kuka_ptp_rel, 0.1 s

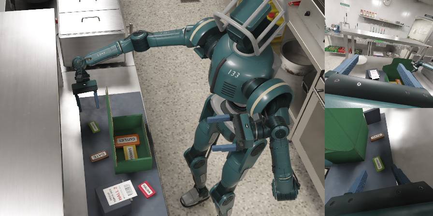R joints 62 44 -66 39 -53 79 -98, 577 -333 86, 15 76 -64, 98 -19 0, 69. L joints 23 49 37 142 -99 81 13, 378 289 478, 89 -44 -13, -45 -89 -3, 110. Torso joints 502. Base. Camera 989 915 1525, -37 -56 -74, -87 49 5

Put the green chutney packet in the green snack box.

R: PTP_REL {A1 -1.09, A2 -1.07, A3 -0.06, A4 1.04, A5 -0.21, A6 -2.14, A7 0.54}
